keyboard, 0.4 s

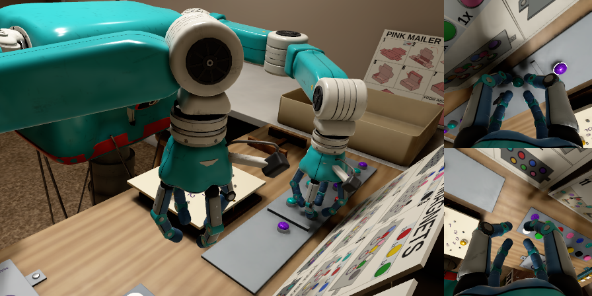R -18 284 337, -1 100 0, -84 -1 -54, 31, tips 0 -22 123, 22 0 123, 0 22 123, -22 0 123. L 200 386 534, 0 100 1, -55 1 -84, 31, tips 0 22 123, 21 0 123, 0 -22 123, -22 0 123. Base. Camera 419, 3 46 89, 100 -6 0

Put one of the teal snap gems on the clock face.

L> d1 f13 s1 k1
